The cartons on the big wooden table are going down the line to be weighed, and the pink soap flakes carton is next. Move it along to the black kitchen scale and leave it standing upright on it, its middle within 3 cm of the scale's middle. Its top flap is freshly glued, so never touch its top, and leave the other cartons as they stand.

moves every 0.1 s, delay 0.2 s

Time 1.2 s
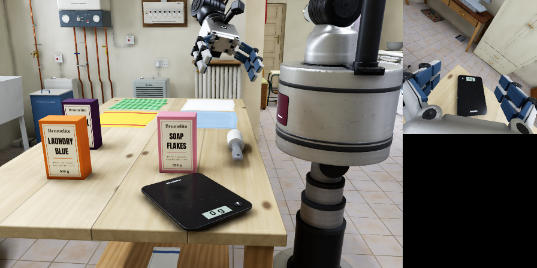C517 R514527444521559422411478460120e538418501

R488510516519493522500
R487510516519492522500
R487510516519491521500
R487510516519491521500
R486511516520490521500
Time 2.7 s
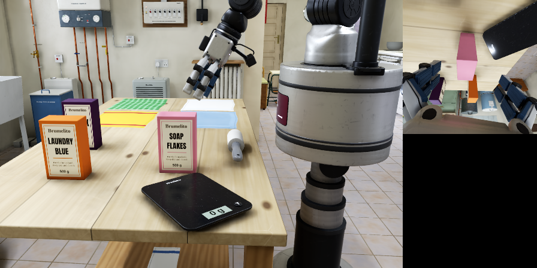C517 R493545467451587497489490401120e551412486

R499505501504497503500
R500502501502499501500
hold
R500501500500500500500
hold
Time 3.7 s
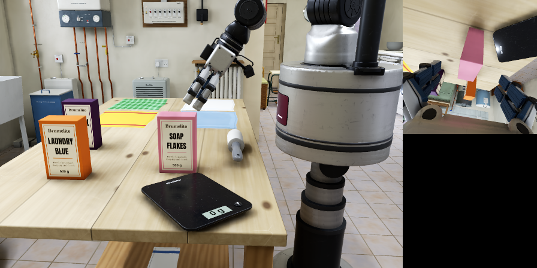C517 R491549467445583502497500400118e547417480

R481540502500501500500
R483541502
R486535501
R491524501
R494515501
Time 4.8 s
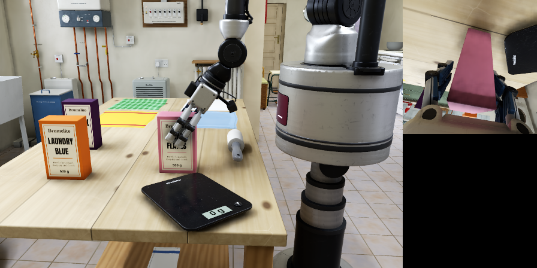C517 R481572468445583502497500400080e528437474

hold
hold
hold
hold
hold
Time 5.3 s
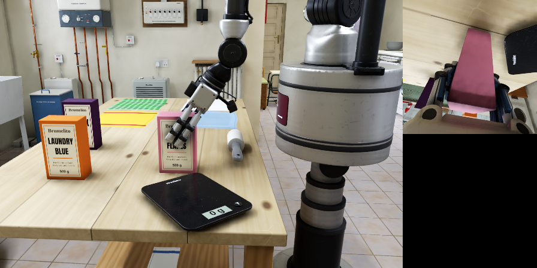C517 R481572468445583502497500400055e528437474

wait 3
R500497500
R501492500
R500479500
R500465500
R500455496499497500500
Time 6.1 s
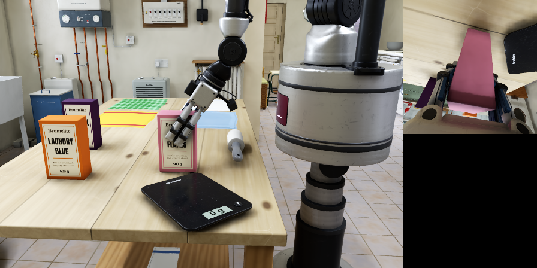C517 R481570468445584502496500400055e528436474

R503450489500493500500
R506455477500488501500
R510465463500485501500
R512478454500484500500
R512487449500484500500
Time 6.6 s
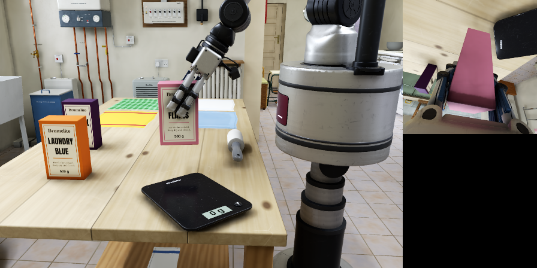C517 R483549462446584495509500400055e542420481

R513493447499483500500
R514496446499483501500
R514498449500484500500
R513499453500485500500
R510498461499487500500
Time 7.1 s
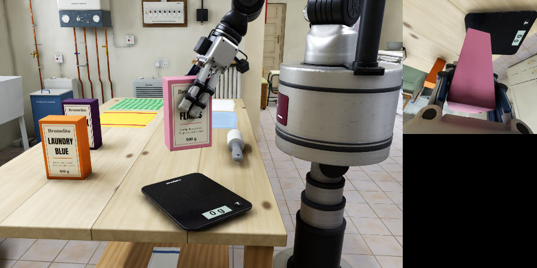C517 R491544436449584480537500407055e551417475

R507498474499491500500
R504498486499495500500
hold
hold
R500498500
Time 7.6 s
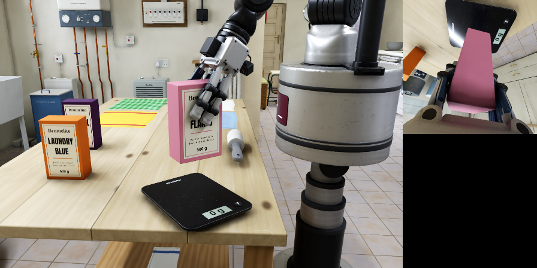C517 R495544421453584471552500414055e553419469

hold
hold
R499507500
R497516500
R496529500
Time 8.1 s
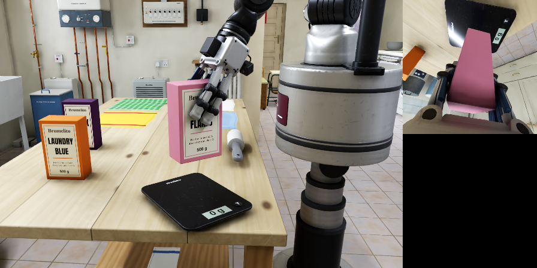C517 R495544421453584471552499414055e553419469

R496535500
R499535501
R500529501
R501521501
R500515500
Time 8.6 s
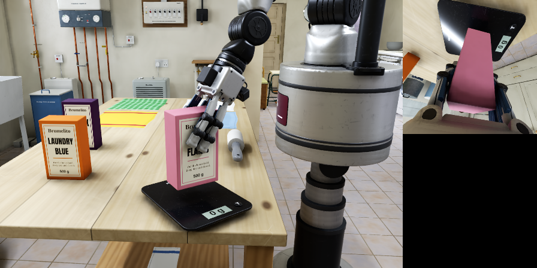C517 R493562421453584471552499414055e544431461

R500510500
R501507501
R501504501
R501502501
hold
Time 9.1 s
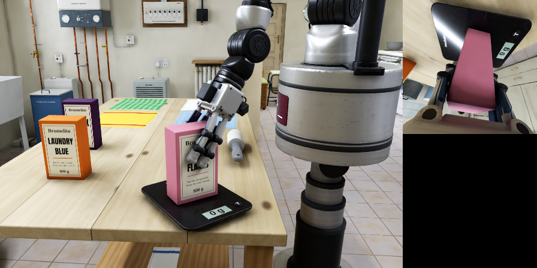C517 R493567421453584471552499414055e541435458

hold
R500502501500500500540
R501502501500500500540
R501501501500500500540
R501499500500500500540
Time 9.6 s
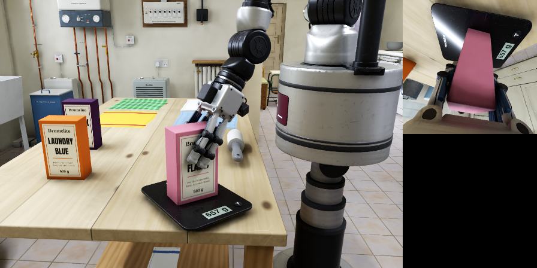C517 R493568421453583471552500414057e541436458

R501498500500500500540
R502497501500500500540
R503493502500500500536
R507488504
R513477507
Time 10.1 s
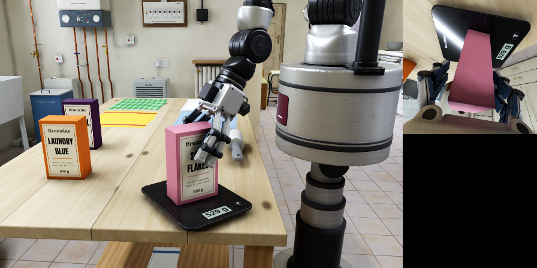C517 R494567421453583471552500414097e541435458

R519468511
R523460513
R525456515
R524456514
R523461513
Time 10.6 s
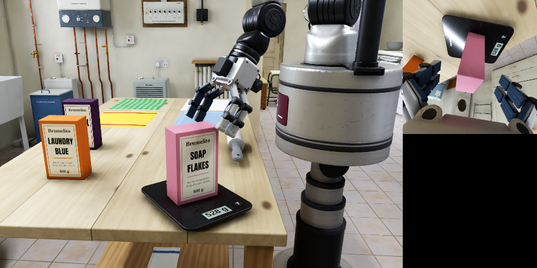C517 R502552427453583471552500414120e550423465

R517471510
R511482507
R505491503
hold
hold
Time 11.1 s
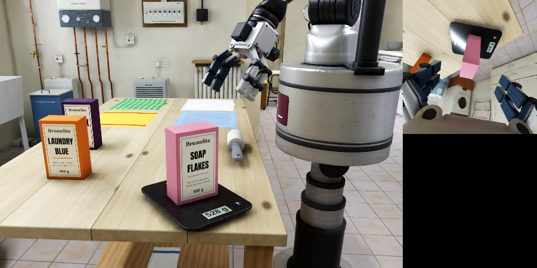C517 R511536432453583471552500414120e564409478

hold
hold
hold
hold
hold
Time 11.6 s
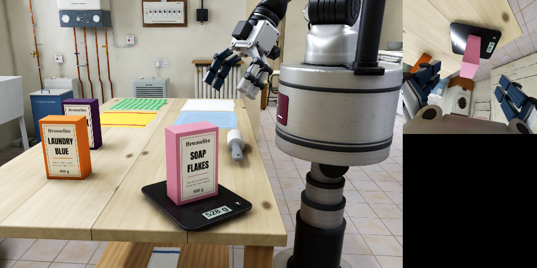C517 R511536432453583471552500414120e565409479

hold
hold
hold
hold
hold
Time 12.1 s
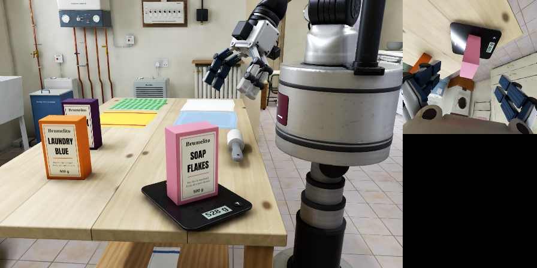C517 R511536432453583471552500414120e565409479

done
